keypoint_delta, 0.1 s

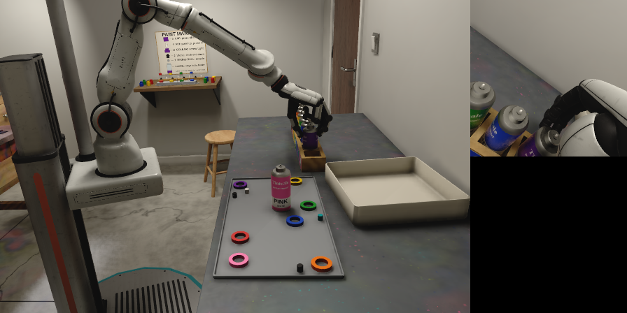R 239 406 1265, 12 99 -1, 99 -12 -7, 44, tips 22 33 177, 34 98 178, 9 99 178, -14 61 79, -31 60 72. Base. Camera 517, -2 36 93, 100 6 0

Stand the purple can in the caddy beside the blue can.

R499501500515497498486501500t501519496i499492498m500490497r500500500l501499501 B500500500
